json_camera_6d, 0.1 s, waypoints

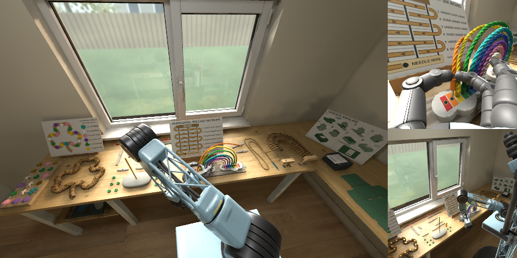R 35 261 955, 44 -56 71, 90 28 -33, 2, tips 0 -10 159, 30 94 176, 0 15 161, -30 95 177. Base. Camera 906, 0 -76 -65
{"arm": {"position": [0.035, 0.261, 0.955], "rotation": [0.015, -0.779, -0.627, 0.900, 0.284, -0.331], "gripper": 0.002, "thumb": [0.000, -0.010, 0.159], "index": [0.030, 0.094, 0.176], "middle": [0.000, 0.015, 0.161], "ring": [-0.030, 0.095, 0.177]}, "base": [0.000, 0.000, 0.000]}

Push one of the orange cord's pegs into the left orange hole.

{"arm": {"position": [0.037, 0.267, 0.966], "rotation": [0.015, -0.783, -0.622, 0.900, 0.282, -0.333], "gripper": 0.000, "thumb": [0.000, 0.007, 0.146], "index": [0.030, 0.094, 0.176], "middle": [0.000, -0.012, 0.143], "ring": [-0.030, 0.094, 0.177]}, "base": [0.000, 0.000, 0.001]}
